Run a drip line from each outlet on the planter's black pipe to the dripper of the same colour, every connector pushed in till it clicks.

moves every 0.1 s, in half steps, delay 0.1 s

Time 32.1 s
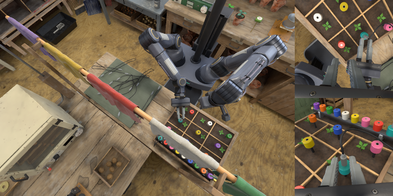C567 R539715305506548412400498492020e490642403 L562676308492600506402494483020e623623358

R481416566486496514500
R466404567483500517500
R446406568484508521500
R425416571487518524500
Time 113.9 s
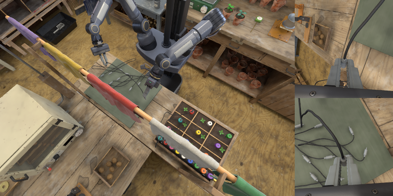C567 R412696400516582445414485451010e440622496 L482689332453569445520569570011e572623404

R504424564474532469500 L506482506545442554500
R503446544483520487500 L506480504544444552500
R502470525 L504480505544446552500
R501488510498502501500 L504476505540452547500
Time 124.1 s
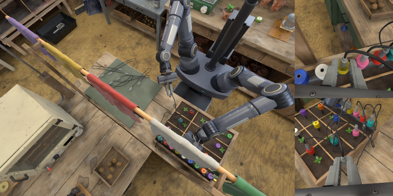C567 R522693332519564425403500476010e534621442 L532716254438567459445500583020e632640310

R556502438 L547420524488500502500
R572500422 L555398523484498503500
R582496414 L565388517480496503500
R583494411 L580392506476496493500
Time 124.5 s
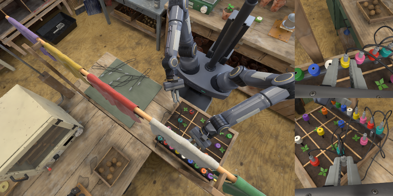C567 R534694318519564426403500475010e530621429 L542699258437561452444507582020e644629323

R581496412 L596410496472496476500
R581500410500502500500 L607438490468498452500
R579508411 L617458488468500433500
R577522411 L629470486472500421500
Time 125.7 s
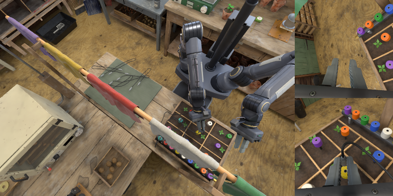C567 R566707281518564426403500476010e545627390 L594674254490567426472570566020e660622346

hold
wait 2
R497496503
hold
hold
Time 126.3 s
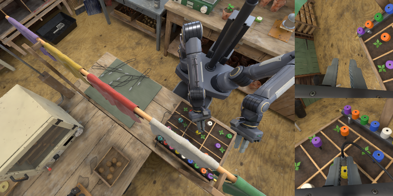C567 R565707281518564426403500476010e544627390 L594674254490567426472569566020e660622346

hold
R501518504503500501500
R502536506505500502500
R504538505
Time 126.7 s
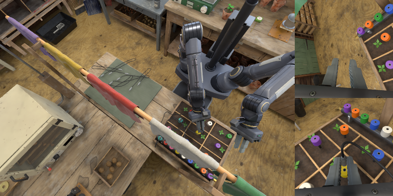C567 R565710281518565427403500476010e544627389 L594674254490567426472569566020e660622346

R502530506503500501500
R499526504
R501522504
R501524504
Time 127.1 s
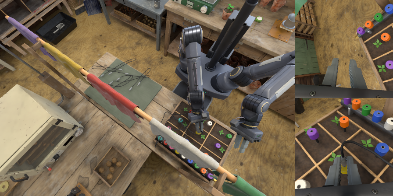C567 R566716281517567427403499476010e544629385 L594674254490567426472569566020e660622346

R501532504502500499500
R501538502
R501544504
R501538504
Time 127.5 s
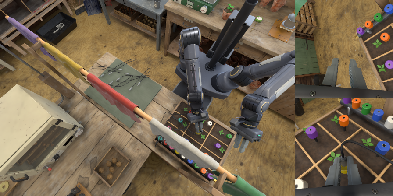C567 R566718282517564425403499477011e542630384 L594674255490567426472570566020e660621345

R501534504
R501522504
R501510504
R501508504
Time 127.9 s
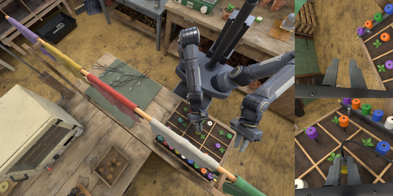C567 R566718282518564425403499477011e541630384 L594674254490567426472569566020e660622345

hold
hold
R501504504
R501500504
hold
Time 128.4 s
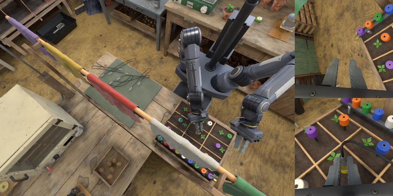C567 R566718281517566427403500476011e543630384 L594674254490567426472569566020e660622345

hold
R501500504502500499510
R501500504502500499509
hold
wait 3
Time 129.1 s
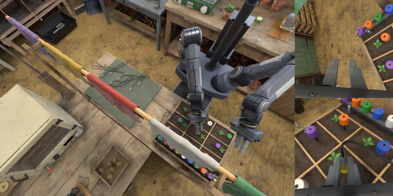C567 R566718281517567427403500477011e544630384 L594674254490567426472569566020e660622346

hold
hold
R499496503
R496490508
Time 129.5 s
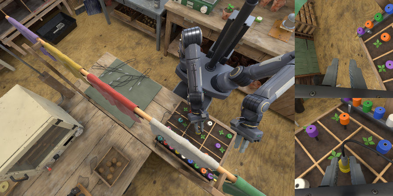C567 R566718282518567428403500476020e544630384 L594674254490567426472569566020e660622346

R493478517497500499500
R489452534493502498500
R481426547489502500500
R468402554485504499500
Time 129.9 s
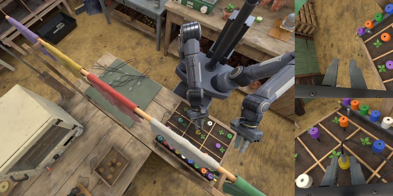C567 R564711286517564426403500477020e543627389 L594674254490567426472569566020e660622346

R449394554481508500500
R422400555480506509500
R402420554483500525500
R395452550488486549500
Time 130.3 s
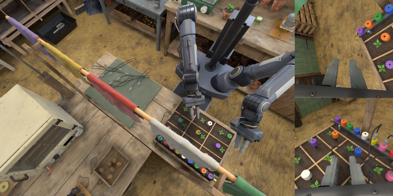C567 R552691298512555417402493481020e539620411 L594674254490567426472569566020e660622346

R395476546491474571500 L501498502
R398494542498470579500e472506548
R396500543501468582500e475508543
R390502548507470580500e482506540
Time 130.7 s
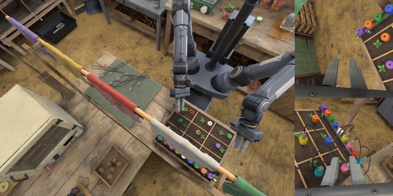C567 R527686308498554416428441463020e532620428 L594674254490567426472569566020e660622346

R387502553510474577500e490504538
R393496553509486562500e498502537
R407490548505496545500
R435488533502502525500
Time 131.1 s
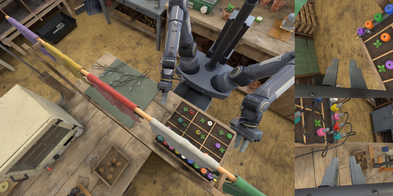C567 R507686318484556419463420452020e531621434 L594674254490567426472569566020e660622346

R465490521501502510500
R486494509
hold
R501498502498502501500
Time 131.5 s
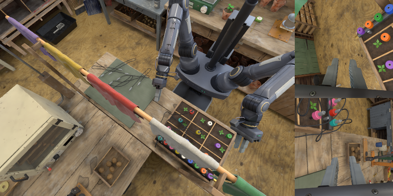C567 R500685321479555419469418452020e532621438 L594674254490567426472569566020e660622346

hold
hold
hold
B500496500
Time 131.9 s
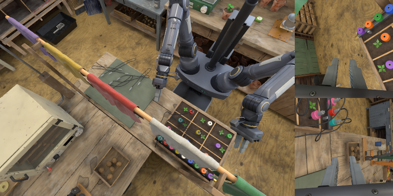C567 R500685321479555419469418452020e532621438 L594674254490567426472569566020e660622346

B500489500
B500481500
B500474500
B500467500
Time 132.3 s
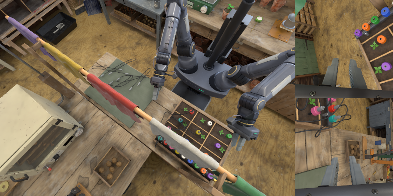C567 R494685325478555419469418452020e526621442 L588674258490567426472569566020e654622350

B500460500
B500452500
B500447500
B500441500
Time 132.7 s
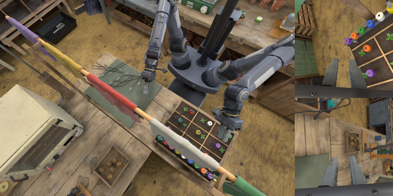C567 R481685335478555419469418452020e515621450 L575674268490567426472569566020e644622357

B500437500
B500432500
B500429500
B500427500
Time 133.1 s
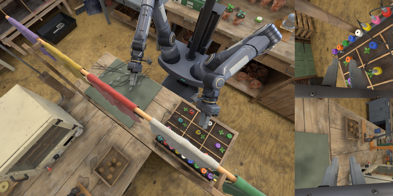C567 R460685351478555419469418452020e494621465 L553674284490567426472569566020e623622373

B500427500
B500426500
B500427500
B500427500
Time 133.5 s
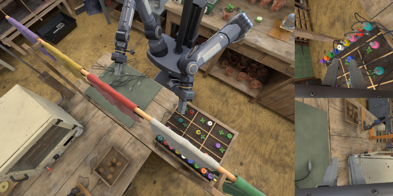C567 R434685369479555419469418452020e469621483 L528674302490567426472569566020e598622391

B500429500
B500433500
B500435500
B500440500
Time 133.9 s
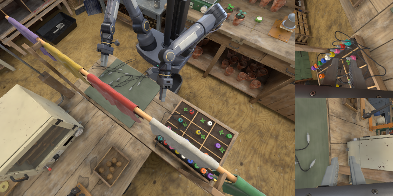C567 R410685387479555419469418452020e445621501 L504674320490567426472570566020e573622409

B500446500
B500451500
B500458500
B500464500
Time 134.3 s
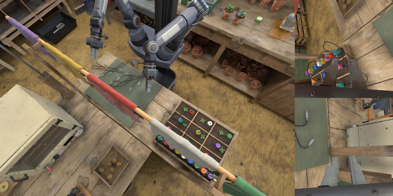C567 R392685400479555419469418452020e426621515 L486674333490567426473570566020e554622423

B500470500
B500479500
B500486500
hold
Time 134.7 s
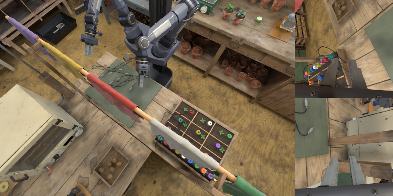C567 R382685407479555419469418452020e415621523 L476674340490567426473570566020e543622431

hold
hold
hold
hold
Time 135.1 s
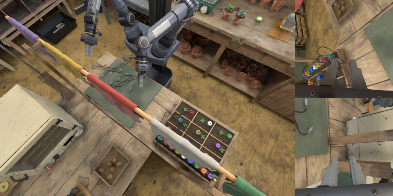C567 R383685407479555419469418452020e414621524 L476674340490567426472569566020e543622431

R501508497503498501500 L491502505501502497500
R505520490506494504500 L482508510502506493500
R506540475514480516500 L464516517503516480500
R508556463521464531500 L451524524508524463500
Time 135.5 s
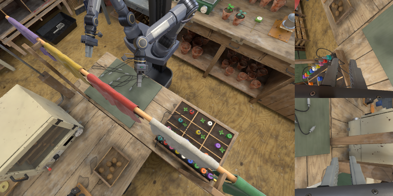C567 R383688405480557420473419449020e413621522 L474675341491568427477570568020e542622430

R508564461526450544500 L444530526510528445500
R508560463525440553500 L444530526510532433500
R510552467522434556500 L450524526511530430500
R510550469518432557500 L454522527511528428500
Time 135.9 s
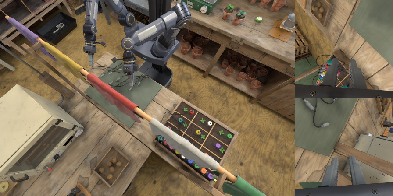C567 R385702396490567426529431434020e402626508 L461682347508574433527563573020e528625416

R510550469516430556500 L454524525513526428500
R508546469512430553500 L452524526513522430500
R508548469509426554500 L446524528515518435500
R508550469505426551500 L446524528514514449500
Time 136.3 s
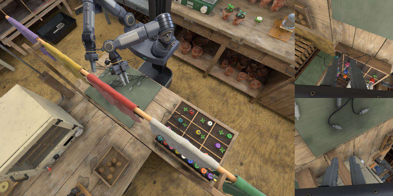C567 R386711390498572430576456453020e393632501 L452686351531570436561536570020e511630409

R510554469503426550500 L461518520508510469500
R512560468500426549500e435578461 L477510512504506486500
R512564468499436540500e444582461 L493502505
R511570471501446534500
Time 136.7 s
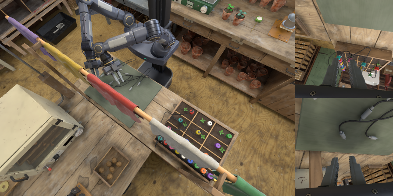C567 R388723383509575434599488500020e380646494 L444690355541566438571519567020e496636407

R507556478500466519500
R507530489501484508500
R503512497
R502502499 L503500501
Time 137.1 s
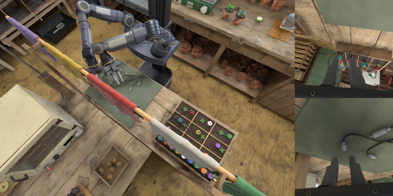C567 R389734379514577437598500522020e373658487 L444690355541567438571519567020e496636407

hold
hold
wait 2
R504498501 L503498501
L504498501
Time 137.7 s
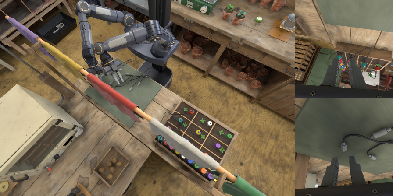C567 R389734378514577437598500521020e373658487 L444690355541567438571519568020e496637407

hold
R502498499
hold
hold
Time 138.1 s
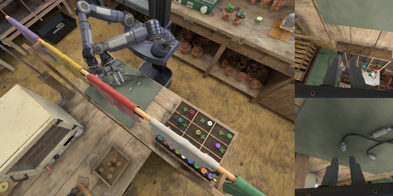C567 R389734378514577437598500521020e374658487 L444690355541567438571519568020e496636407

R504518488500502500500
R508536474500504500500
R509544471499504498500
R508540476
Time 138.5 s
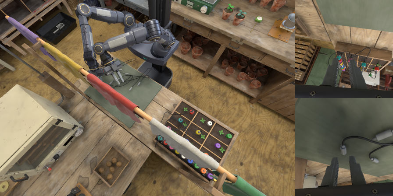C567 R390739374513577437598500520020e374660483 L444690355541567438571519567020e496636407

R505534485500502500500
R504524492
R501512497
hold
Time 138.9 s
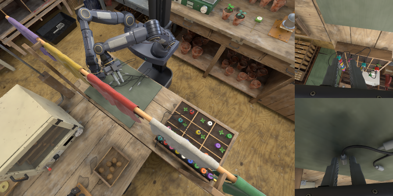C567 R390746371513577437598499519020e375664477 L444690355541567438571519567020e496636407

hold
R501498502500500500480
hold
hold
hold
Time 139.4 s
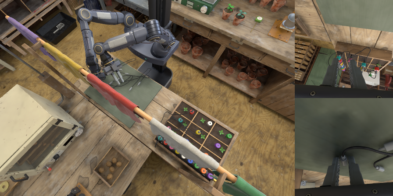C567 R390746371513577437598499519011e375664477 L444690355541567438571519568020e496636407

hold
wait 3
R505492507 L495508504
R506482517501500502500 L485518505504500499500
R503464539502502506500 L462540513513498500500
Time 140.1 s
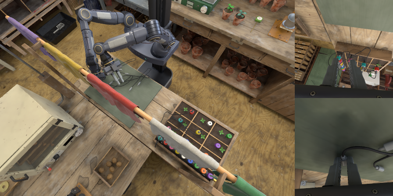C567 R391745372512577437598499519011e375662479 L443691355541567438571519568020e494638406

R497450565503504509500 L439562519522496501500
R483444589505504515500 L418582527526492501500
R465448606507506521500 L406592529524490502500
R451454613508508523500 L404600528517492500500
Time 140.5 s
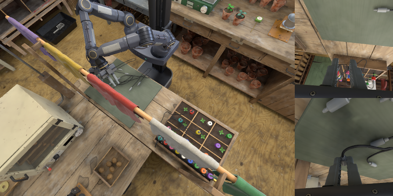C567 R388735387504579439598507516011e381645492 L429705359543576451568508573020e477651404

R444460613508508523500 L411604523510496499500
R451466600509506518500 L435598514503500497500
R460470584507504513500 L460590506500504494500
R476478557503502508500 L482564498
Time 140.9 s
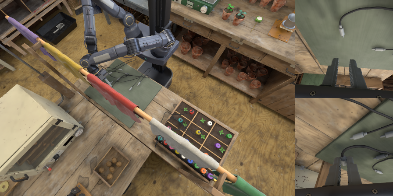C567 R379728407490581442597520512011e388636505 L413724363546578458566502575020e462667406

R488486532 L495536498499502498500
R498492513 L501514497
hold
hold
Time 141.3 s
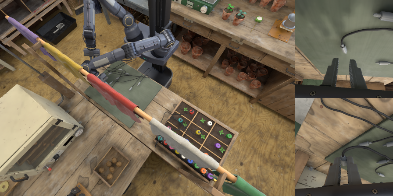C567 R375725415487582444597523511011e391633513 L410734363548576457567500574020e458675407

hold
L514516491500498500500
L526536482500496500500
L531546479502496499500
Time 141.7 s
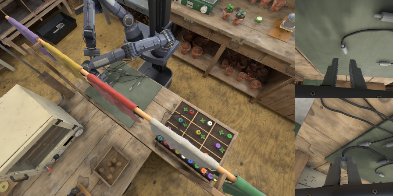C567 R375725415487582444597523511011e391633513 L411735362548577457567501574020e458675407

L526540482502496499500
L518532490
L509526495
L506514498
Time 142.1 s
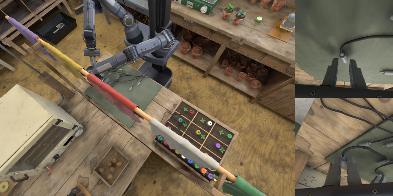C567 R375725415487582444597523511011e391633513 L416744358549577459565499576020e460679402

hold
hold
L503498501500500500480
hold
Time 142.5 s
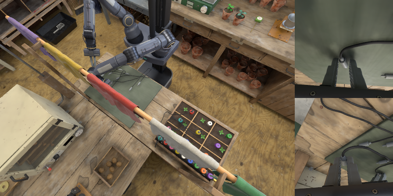C567 R375725415487582444597523511011e391633513 L416746358549577459565499576020e460679402

hold
hold
hold
hold
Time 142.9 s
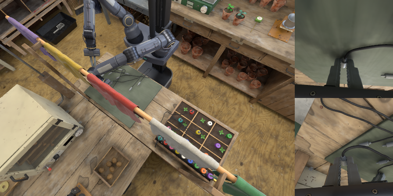C567 R375725415487582444597523511011e391633513 L416746358549576459565499576011e460679402

R502488499499500503500 L504488501498502501500
R500472500496498508500e506494511 L506474500496502501500
R498442501493492517500 L516442497495506504500
R495420504494484530500 L527416497493506509500
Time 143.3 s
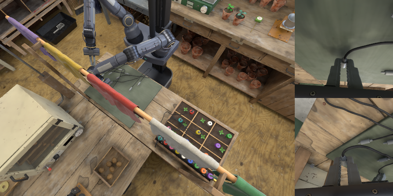C567 R375721415485580442596527512011e392632514 L416742358549576457566501575011e461677402

R493416505501466544500 L541398496492500531500
R492428503507450557500 L550394497493490553500
R492446503513442561500 L552406498497476569500
R494456502518438562500 L549420500501466576500e647404497
